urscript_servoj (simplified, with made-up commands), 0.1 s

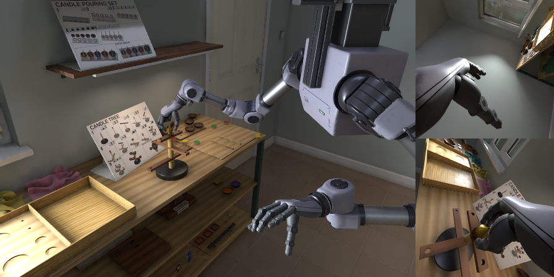R joints 22 31 93 34 -78 -3, 574 -448 247, -1 0 -100, 100 9 -1, 35, tips 15 21 124, 23 71 125, 5 72 126, -11 40 66, -27 37 59. L joints -51 28 135 -74 -40 68, 314 365 309, 59 53 -61, -77 13 -62, 96, tips 15 12 123, 26 -105 124, 5 -106 125, -16 -106 122, -40 -102 103. Torso joints 561. Base. Camera 533 897 851, -10 -89 -44, -99 10 1
right: servoj([0.3787, 0.5455, 1.6248, 0.5895, -1.3567, -0.0537])
right: rq_move(162)
right: set_thumb([0.015, 0.021, 0.124])
right: set_index([0.023, 0.071, 0.125])
right: set_middle([0.005, 0.072, 0.126])
right: set_ring([-0.011, 0.040, 0.066])
right: set_little([-0.027, 0.037, 0.059])
left: servoj([-0.8964, 0.4871, 2.3494, -1.2991, -0.6914, 1.1887])
left: rq_move(0)
left: set_thumb([0.015, 0.012, 0.123])
left: set_index([0.026, -0.105, 0.124])
left: set_middle([0.005, -0.106, 0.125])
left: set_ring([-0.016, -0.106, 0.122])
left: set_little([-0.040, -0.102, 0.103])
set_torso([0.561])
set_base([0.000, 0.000, 0.0000])

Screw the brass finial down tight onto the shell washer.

right: rq_move(181)
right: set_thumb([0.015, 0.025, 0.124])
right: set_index([0.023, 0.066, 0.125])
right: set_middle([0.005, 0.067, 0.125])
right: set_little([-0.027, 0.038, 0.059])
